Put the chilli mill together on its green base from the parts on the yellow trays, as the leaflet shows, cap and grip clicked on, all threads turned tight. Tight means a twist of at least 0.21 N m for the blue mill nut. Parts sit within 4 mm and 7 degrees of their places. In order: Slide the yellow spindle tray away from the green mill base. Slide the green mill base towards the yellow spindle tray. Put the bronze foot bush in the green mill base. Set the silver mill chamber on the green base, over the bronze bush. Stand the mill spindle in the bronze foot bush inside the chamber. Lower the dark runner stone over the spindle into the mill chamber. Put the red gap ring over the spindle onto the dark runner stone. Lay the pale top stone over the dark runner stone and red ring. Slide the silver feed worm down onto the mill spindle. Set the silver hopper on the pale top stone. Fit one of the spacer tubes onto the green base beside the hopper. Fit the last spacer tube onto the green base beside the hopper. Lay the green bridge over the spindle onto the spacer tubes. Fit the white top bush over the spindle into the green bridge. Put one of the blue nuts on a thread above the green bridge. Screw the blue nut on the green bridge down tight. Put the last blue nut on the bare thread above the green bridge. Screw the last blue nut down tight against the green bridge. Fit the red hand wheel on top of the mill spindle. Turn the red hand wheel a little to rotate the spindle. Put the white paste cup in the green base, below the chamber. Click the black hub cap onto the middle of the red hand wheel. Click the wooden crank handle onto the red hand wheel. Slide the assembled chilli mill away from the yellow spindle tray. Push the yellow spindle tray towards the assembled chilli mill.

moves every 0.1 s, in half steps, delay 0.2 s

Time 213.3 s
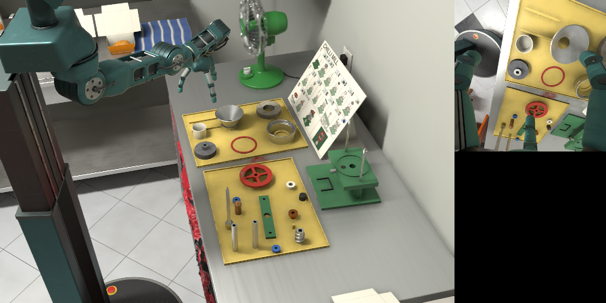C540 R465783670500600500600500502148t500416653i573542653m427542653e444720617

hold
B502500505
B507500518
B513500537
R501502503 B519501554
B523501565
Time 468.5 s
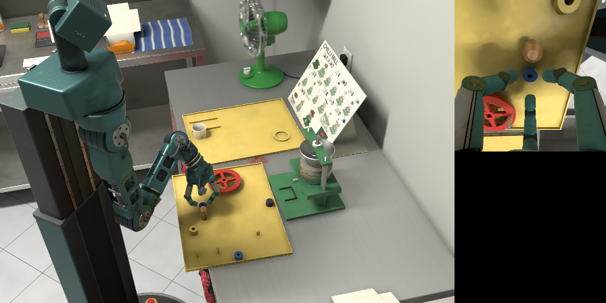C540 R466830573500600500405500532042t500471652i525515652m475515652e418799527

R500542500
R500536500
R500522500
hold
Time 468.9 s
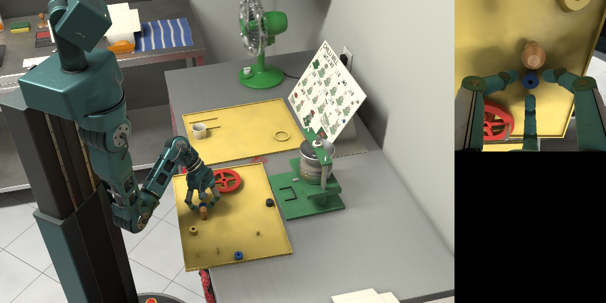C540 R466837573500600499405500532042t500471652i525515652m475515652e417799525

hold
Rt500503500i498499500m501499500
Rt500505500i496498500m503498500
Rt500505500
Rt500505500i496498500m503498500
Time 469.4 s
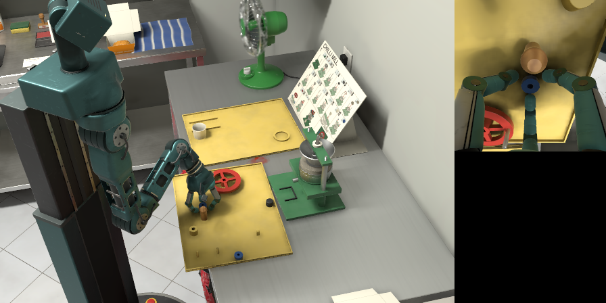C540 R466838573500600500405500532038t500473652i524514652m476514652e417799525

Rt500505500i496498500m503498500
Rt500505500i496498500m503498500
Rt500505500i496498500m503498500
Rt500505500i496498500m503498500
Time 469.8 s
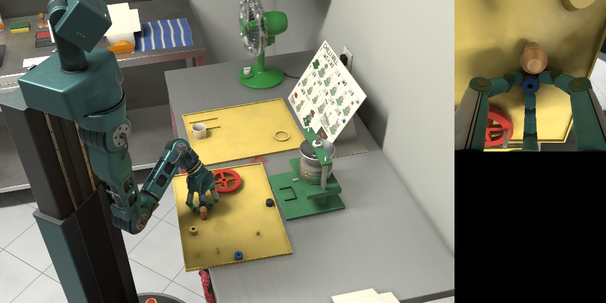C540 R466838573500600500405500532028t500480652i519511652m479512652e417799525

Rt500505500i496498500m503498501
Rt500502499i497498499m502499499
Rt500506497i492496496m507496497
Rt500510495i487493493m512493494
Rt500511494i487492492m513492493
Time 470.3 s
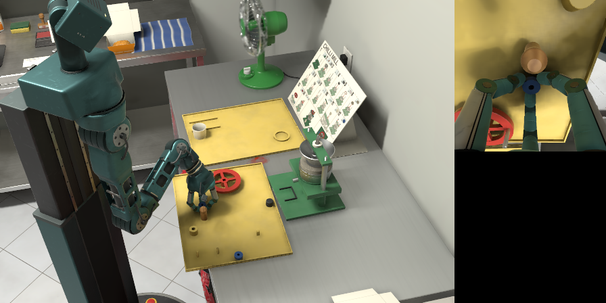C540 R466838573500600500405500532023t500483653i517510653m481511653e417799525

Rt500510495i487493493
hold
hold
R500484500
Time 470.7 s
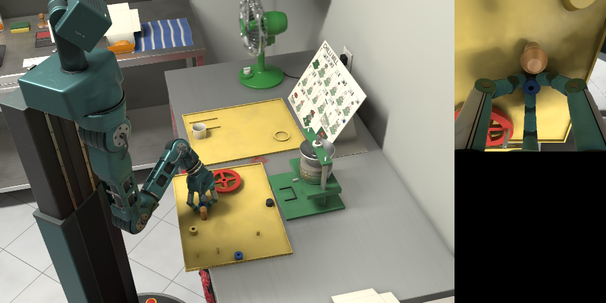C540 R466838573500600500405500532021t500484652i516509652m481511652e417799525

R500468500
R500452500
R500446500
R500450500
